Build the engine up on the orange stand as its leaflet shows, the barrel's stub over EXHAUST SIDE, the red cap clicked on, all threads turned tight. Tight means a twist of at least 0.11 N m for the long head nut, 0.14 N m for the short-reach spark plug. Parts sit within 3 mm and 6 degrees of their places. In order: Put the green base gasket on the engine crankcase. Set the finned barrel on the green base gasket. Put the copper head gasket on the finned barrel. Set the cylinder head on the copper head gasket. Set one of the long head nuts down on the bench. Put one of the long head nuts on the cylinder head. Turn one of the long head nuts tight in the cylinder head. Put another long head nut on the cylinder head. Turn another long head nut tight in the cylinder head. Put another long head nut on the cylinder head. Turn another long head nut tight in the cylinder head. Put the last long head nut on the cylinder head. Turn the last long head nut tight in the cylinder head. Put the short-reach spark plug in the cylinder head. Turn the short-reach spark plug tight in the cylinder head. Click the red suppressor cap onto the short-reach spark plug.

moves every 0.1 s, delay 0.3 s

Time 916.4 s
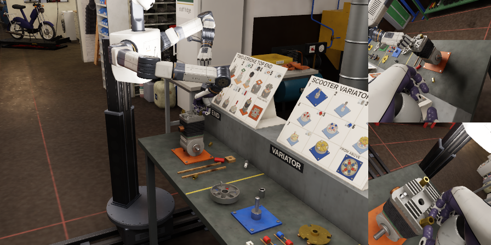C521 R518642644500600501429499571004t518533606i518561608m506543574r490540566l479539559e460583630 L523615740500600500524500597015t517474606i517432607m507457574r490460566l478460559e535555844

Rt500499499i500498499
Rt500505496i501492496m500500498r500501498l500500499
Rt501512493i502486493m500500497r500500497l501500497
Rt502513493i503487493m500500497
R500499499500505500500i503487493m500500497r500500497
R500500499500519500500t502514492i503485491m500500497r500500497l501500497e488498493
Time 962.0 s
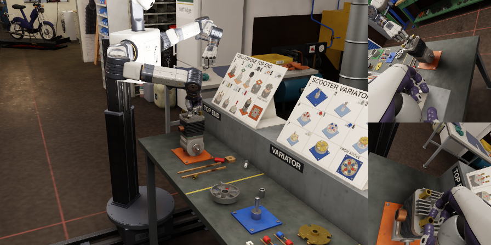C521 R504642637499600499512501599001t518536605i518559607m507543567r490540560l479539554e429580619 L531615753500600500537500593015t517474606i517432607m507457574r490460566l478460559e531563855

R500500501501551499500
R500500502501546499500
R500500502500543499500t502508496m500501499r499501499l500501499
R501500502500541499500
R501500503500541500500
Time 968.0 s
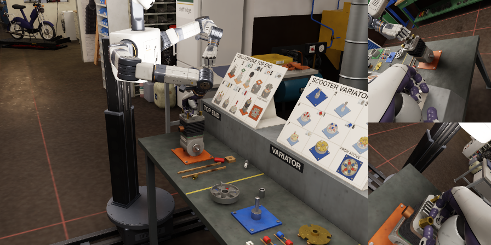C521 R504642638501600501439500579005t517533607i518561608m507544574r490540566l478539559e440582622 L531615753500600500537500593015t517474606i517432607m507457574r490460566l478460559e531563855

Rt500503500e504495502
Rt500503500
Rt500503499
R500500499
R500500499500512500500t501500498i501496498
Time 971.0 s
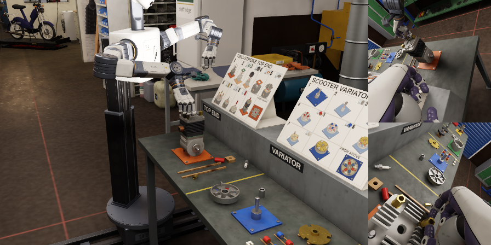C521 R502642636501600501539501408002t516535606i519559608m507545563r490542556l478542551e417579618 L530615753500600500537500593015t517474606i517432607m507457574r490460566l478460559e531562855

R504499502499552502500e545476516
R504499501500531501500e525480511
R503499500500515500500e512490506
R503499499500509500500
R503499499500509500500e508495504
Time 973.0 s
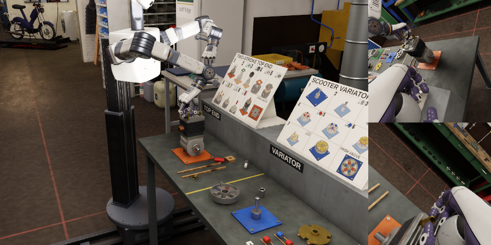C521 R502643638500600500416500446001t519537605i518561608m507545563r490543556l478542551e455559631 L530615753500600500537500593015t517474606i517432607m507457574r490460566l478460559e531562855

R500500498500438500500t500494501m500499505r500497503l500500503e452523476
R500500500500439499500t499495501m500499506r500498506l501498505e444526478
R501499500500439499500m500500506r500499504l500499503e437528481
R500500500499439499500i500499500m500500506r500500506l501498505
R500499499499439499500i500499500m500500505
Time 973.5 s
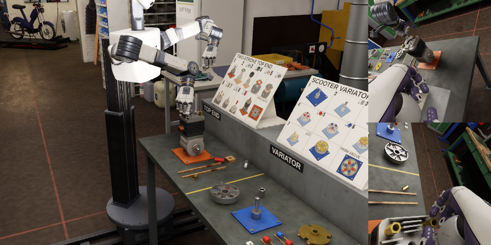C521 R503642637499600501493501400010t518531606i518566608m507544565r490541558l478542553e441561625 L531615753500600500537500593015t517474606i517432607m507457574r490460566l478460559e531562855

R499500499500439499500m500499504r500500504
R500500499500444499500l500500502
R500500499500449499500l500500501
R501499500500454499500r500500501
R501499500500457499500
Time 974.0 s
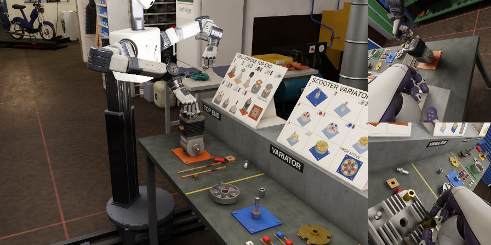C521 R503642637499600500580501440011t517528607i518565608m507544573r490540565l479539559e412572619 L531615753500600500537500593015t517474606i517432607m507457574r490460566l478460559e531562855

R502500499501460499500
R501500499501460499500
R502500499501460499500e507507498
R501499500500460499500e512512497
R501500501500466499500
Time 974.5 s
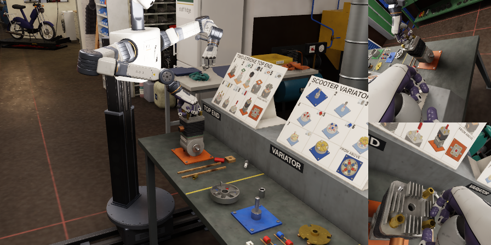C521 R503642636499600500600501509011t517528607i518565608m507543574r490540566l478539560e400575620 L531615753500600500537500593015t517474606i517432607m507457574r490460566l478460559e531562855

R501499501500480499500
hold
hold
hold
R500501500500485501500
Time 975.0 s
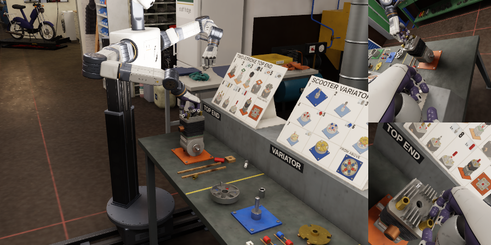C521 R504642636501600500583500556011t517528607i518565608m507543574r490540566l478539560e405578619 L531615753500600500537500593015t517474606i517432607m507457574r490460566l478460559e531562855

R500501500500472501500t500505500i500495500
R501501500501475500500
Ri501495500
Rt500498500i501495500
Ri501495500
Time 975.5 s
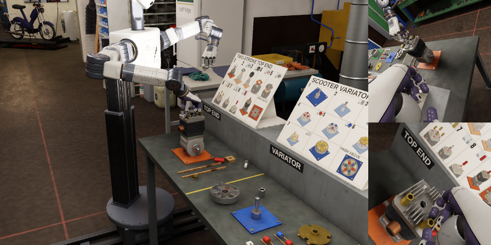C521 R503642637500600500568500573008t517530607i518563608m507543574r490540566l478539560e409579619 L531615753500600500537500593015t517474606i517432607m507457574r490460566l478460559e531562855

Ri500495500
Rt500502498i500497498
Rt501510496i502492495m500500498r500500498l501500498
Rt501513494i502490493m500500497r500500497
Rt501508497i502493496m500500497l501500497
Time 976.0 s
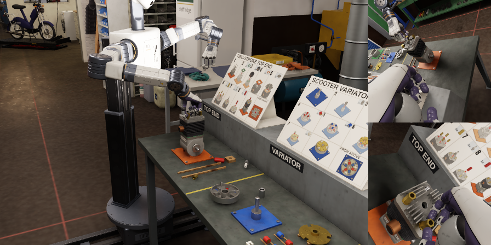C521 R504642637500600500565499576006t517529607i518557609m507543574r490540566l478539560e411579619 L531615753500600500537500593015t517474606i517432607m507457574r490460566l478460559e531562855

R500500500499502500500t501509496i502490495m500500497r500500497l501500497
R500500500499514500500m500500497r500500497
R499500500500528500500t501509495i501488493m500500497l500500498
R499500500500537500500t501508496i499490494m500500497r500500497l500500498
R499500500500539500500t502509495i499489493m500500497l500500498
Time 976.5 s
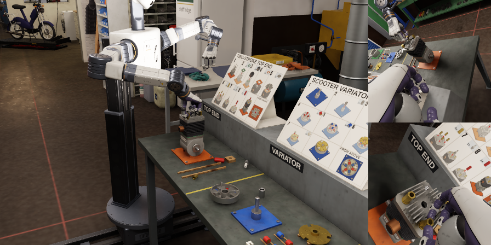C521 R504642636500600500566500575002t518533606i521557608m507543570r490540562l479539556e411579619 L531615753500600500537500593015t517474606i517432607m507457574r490460566l478460559e531562855

R499500500500539500500t503511494i501487492m500500497r500501497l500501498
R499501501500539500500t503513493i503486491m500500497l500501498
R499501501500539500500t504514492i504484490m500501498r500501498
R499501502500539500500t505515491i503483489m500501498r500501498l500501499
R500501502500540500500l500501499
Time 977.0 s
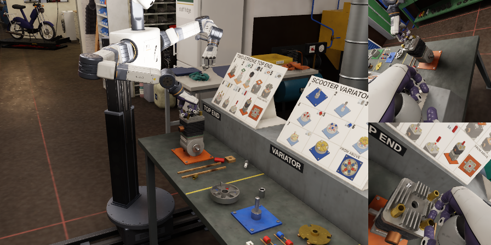C521 R503642636500600500597500524002t516533606i519557608m507543565r490540558l479540553e401579620 L531615753500600500537500593015t517474606i517432607m507457574r490460566l478460559e531562855

R500501502499539500500i504484489m500501499r500501499e515496498
R501501503499535500500
R501500504499530500500
R502500505500526501500i504484489r499502499
R503500506500525501500
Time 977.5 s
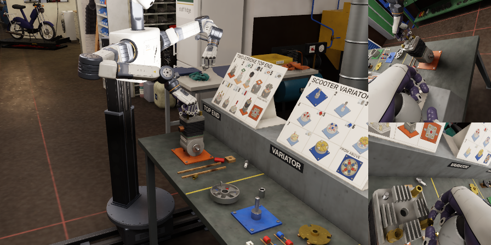C521 R502642635500600500592500461002t514534606i518557608m507545563r490542556l478541551e401579620 L530615753500600500537500593015t517474606i517432607m507457574r490460566l478460559e531562855

R503500506500525501500
R504500506500525500500
R504500506500525500500t510515491i503485490l500501500
R504500506499525501500t508514491e532496500
R505500506499525501500e534494501
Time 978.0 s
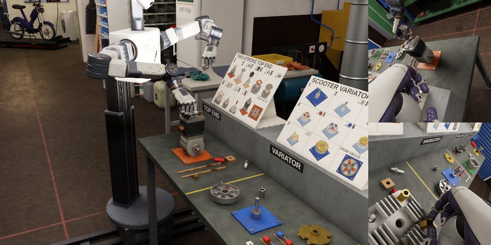C521 R502642635500600500566500425001t511535606i519556608m507545563r490543556l478541551e410578619 L530615753500600500537500593015t517474606i517432607m507457574r490460566l478460559e531562855

R506500507499523501500
R506499507500515501500
Rt508512494i502487491
Rt508507497i501492494m500499503r500499502l501499501
Rt508498501i499503499m500498507r500498505l501498505
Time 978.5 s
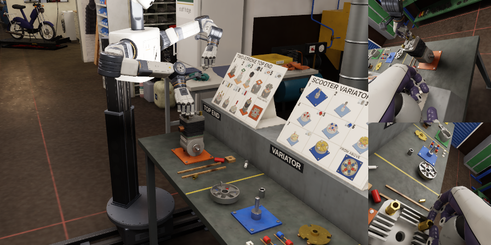C521 R502643635501600500531499405000t509537604i520554607m507545563r490543556l478542551e422577619 L530615753500600500537500593015t517474606i517432607m507457574r490460566l478460559e531562855

Rt506492503i498511501m500499507r501496507
Rt507491503i498511501r500498508
Rt508491503i498510501r500499505l500500502
Rt506495500i499504500m499500505r500501503l500500502
R499501499t503499499i500501500
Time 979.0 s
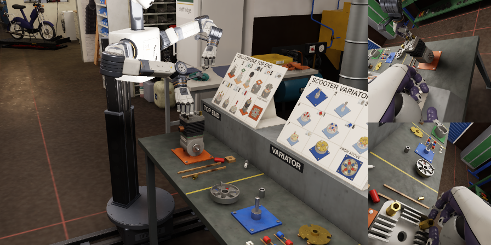C521 R502642637501600501529500404004t512533606i518561607m507543569r490540561l478540556e424577619 L530615753500600500537500593015t517474606i517432607m507457574r490460566l478460559e531562855

Ri500499500r500500501l500500502
Rt499501500m500500501
hold
Ri500499500l501499501
hold
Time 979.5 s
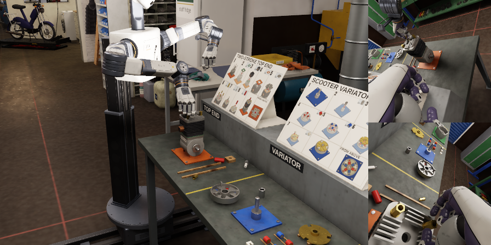C521 R503642637500600500529500404013t518528606i517567608m506543574r490540566l478540558e426576619 L531615753500600500537500593015t517474606i517432607m507457574r490460566l478460559e531562855

hold
R499490500 Le499504500
R500479500
R500473500
R500475500
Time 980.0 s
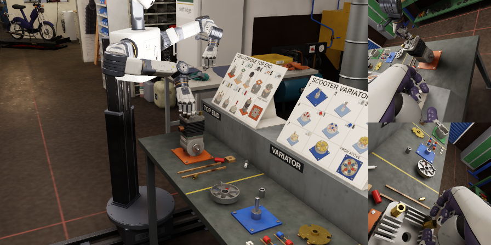C521 R503642637500600500529500404012t517528607i517566608m506543574r490540566l479539559e426576619 L531615753500600500537500593015t517474606i517432607m507457574r490460566l478460559e531562855

R500485500
hold
hold
hold
hold
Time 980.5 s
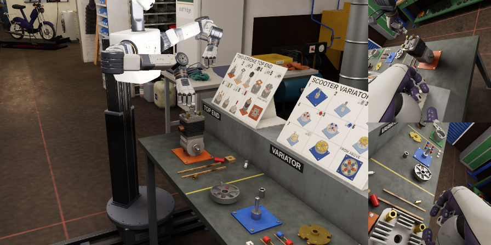C521 R503632637500600500529500404012t517528607i517566608m506543574r490540566l479539559e424575619 L531615753500600500537500593015t517474606i517432607m507457574r490460566l478460559e531563855

Rt501500501i500501502
Rt501494508i498508511
Rt500482517i497523517
Rt499468516i498532513
Rt498469508i500526505
Rt498477500
Rt498489498i501507498
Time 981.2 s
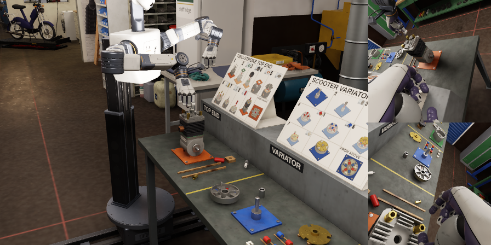C521 R503632637500600500529500404031t518517620i514583623m506543574r490540566l479539559e424575619 L531615753500600500537500593015t517474606i517432607m507457574r490460566l478460559e531563855

Ri500504499
hold
hold
hold
R496500489500505500500t500517502i500488502
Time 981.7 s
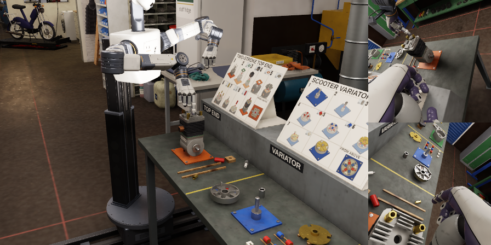C521 R503632637500600500529500404071t515488623i515606624m506543574r490540566l479539559e424575619 L531615753500600500537500593015t517474606i517432607m507457574r490460566l478460559e531563855

R492500477500511500500
R495501461500516500500t500515501i500487501
R501503452500519500500t500510500i500489500e499499500
R506511448500522500500t500510500i500489500
R508521451499523500500t500512500i500489500
R509534458499523500500t500511500i500489500
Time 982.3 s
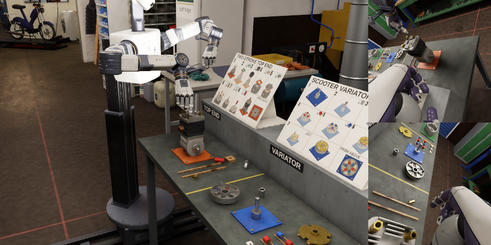C521 R501632629500600500518500402049t515504625i515593626m506543574r490540566l479539559e422575619 L531615753500600500537500593015t517474606i517432607m507457574r490460566l478460559e531563855

R509542464499522500500t500504500i500493500
R508548471500522500500t501505499i501492499m500500499r500500499l500500499e527516504
R507550475499521500500t500501500i500496500m501500500r500501500l500499500e529517506
R506551477499520500500t500506499i500492499m500500499r500500499l500500499e531521508
R507551478499520500500t501518496i502482496m500500497r500500497l500500498e531525510 Le500501500
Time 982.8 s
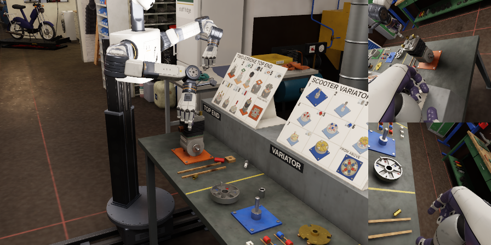C521 R505644607499600500481500402027t515518625i515577626m506543574r490540566l479539559e429579619 L531615753500600500537500593015t517474606i517432607m507457574r490460566l478460559e531563855

R506552477500520499500t500506499i500495499m499500500r500499500l500501500e532526512
R506550478500519499500t499496501i499506501r500500501l500500501
R505540482499516500500t499490502m500500502
R504531487499513500500
R502517493
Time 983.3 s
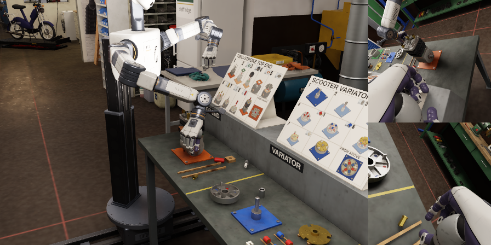C521 R508669596499600501448500414006t516532622i517561623m506543572r490540564l478539558e444590624 L531615753500600500537500593015t517474606i517432607m507457574r490460566l478460559e531563855

hold
hold
R499499500500500500500
hold
R500505500
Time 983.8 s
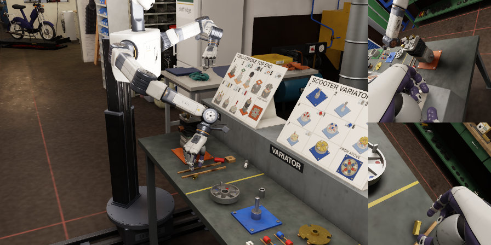C521 R509682590500600500434500425021t515522624i515572625m506543574r490540566l478539559e454599629 L531615753500600500537500593015t517474606i517432607m507457574r490460566l478460559e531563855

R501514500
R500521501
R500521501
R500518500
R500514500
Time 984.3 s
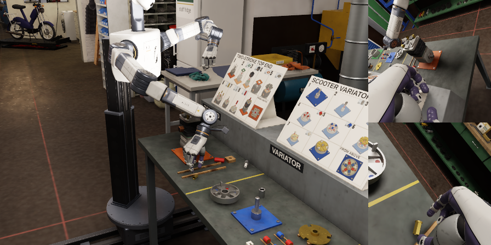C521 R509684590500600500434500425021t515522624i515572625m506543574r490540566l478539559e454600629 L531615753500600500537500593015t517474606i517432607m507457574r490460566l478460559e531563855

R500510500
hold
R500501500
hold
Rt500505500i500495500
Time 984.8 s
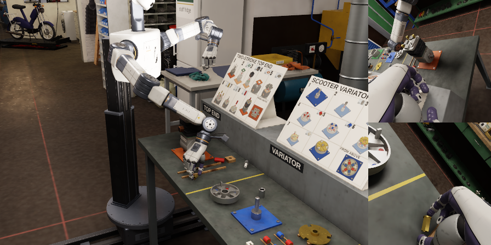C521 R509692590500600500434500425021t515522624i515572625m506543574r490540566l478539559e456605632 L531615753500600500537500593015t517474606i517432607m507457574r490460566l478460559e531563855

hold
Rt500505500
R500501500t500504500i500494500
Rt500504500
Rt500504500i500494500
Rt500504500i501493500
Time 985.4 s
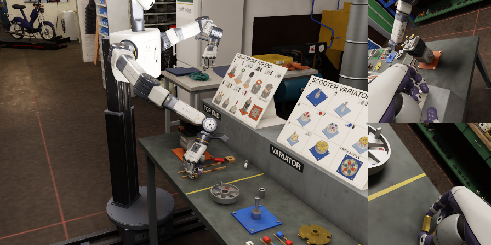C521 R509692590500600500434500425015t515526624i515569625m506543574r490540566l478539559e456605632 L531615753500600500537500593015t517474606i517432607m507457574r490460566l478460559e531563855

Rt500502500i500495499
Rt500506498i501491497m500500499r500500499l501500499
Rt501510497i502488496m500500497r500500497l501500497
Rt501512496
Ri502490497m500500497r500500497
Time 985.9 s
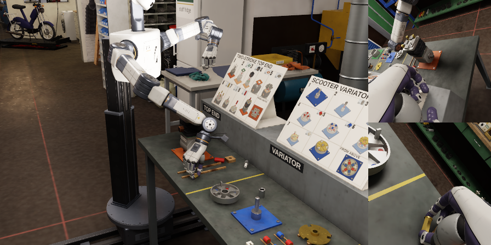C521 R509692590500600500434500425011t515529625i515566626m506543574r490540566l478539559e456605632 L531615753500600500537500593015t517474606i517432607m507457574r490460566l478460559e531563855

Rt501512497m500500497r500500497l501501498
Rt501511497m500500497l501501498
Rm500500497r500500497l500500498
R500500500m500500497r500500497l500500498
R500496500
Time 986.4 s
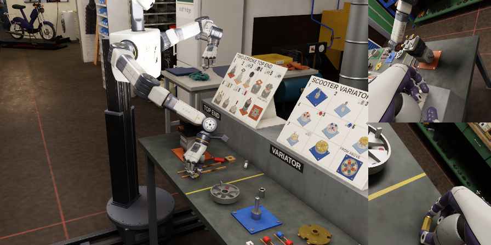C521 R509692590500600500434500425008t515530624i516563625m506544569r490540562l479540556e456605632 L531615753500600500537500593015t517474606i517432607m507457574r490460566l478460559e531563855

R500491499t502511497m500500497r500501498l500501498
R500487499
R500485500
R501480501m500501498r499501499l500501499
R500478500e495484494
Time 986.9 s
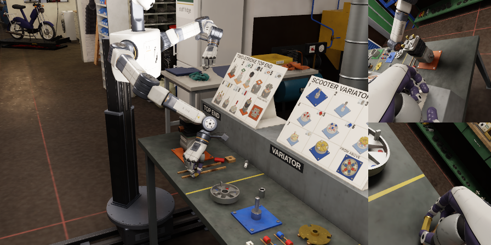C521 R509690590500600500434500425008t515530624i516563625m506544565r490540558l479540553e456604631 L531615753500600500537500593015t517474606i517432607m507457574r490460566l478460559e531563855

R500483499
Rr500501499
R500499501
hold
hold
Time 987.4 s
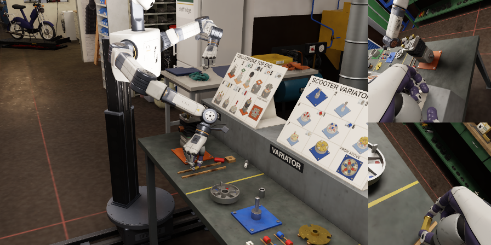C521 R509682590500600500434500425009t516530624i516563625m507545563r490541557l478542551e454598629 L531615753500600500537500593015t517474606i517432607m507457574r490460566l478460559e531563855

hold
R500501497500491500500
R500502494500482500500
R500503491500472500500
R501503491500466500500
R500503490500462500500
R500503490500461499500e469489488
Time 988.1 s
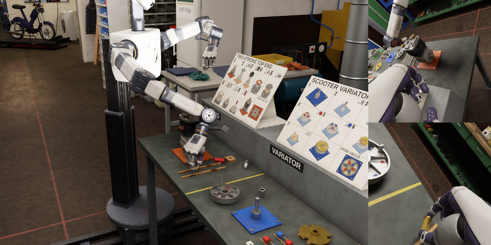C521 R509682589500600500442500418009t516530624i516563625m507545563r490542556l478542551e451598628 L531615753500600500537500593015t517474606i517432607m507457574r490460566l478460559e531563855

R500503489500461499500
R501503489500461499500
R501503490500462500500
R500503490500461500500
R500504490500461499500e480495496
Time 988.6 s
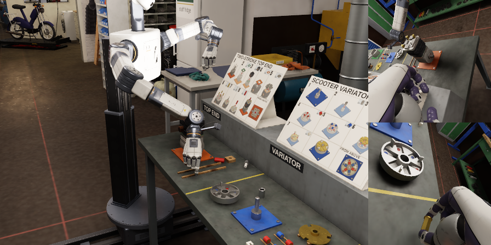C521 R510684584500600500500500400009t516530624i516563625m507545563r490542556l478542551e438594622 L531615753500600500537500593015t517474606i517432607m507457574r490460566l478460559e531563855

R500504489501463499500
R501503491501469499500
R501501492500474499500e500496499
R500502494500478500500
R500501493499480500500
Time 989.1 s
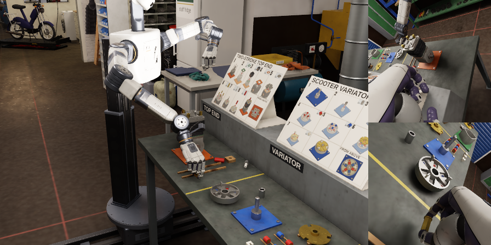C521 R510686580499600500559501420009t516530624i516563625m507545563r490542556l478542551e429592620 L531615753500600500537500593015t517474606i517432607m507457574r490460566l478460559e531563855

R500501493500480500500
R500501494500480499500e491524502
R500502494500480499500e492528504
R499505495500482499500e496527505
R500508497500485500500e503523506
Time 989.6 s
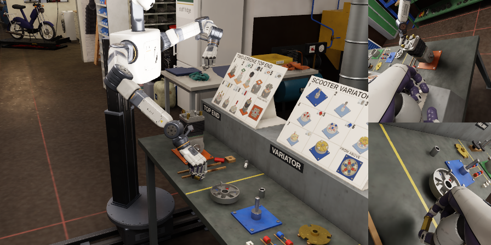C521 R510686576499600500585501448009t516530624i516563625m507545563r490542556l478542551e428593620 L531615753500600500537500593015t517474606i517432607m507457574r490460566l478460559e531563855

R500512499500490500500
R501514500
R500511500
R500506500
R500501500499500500500
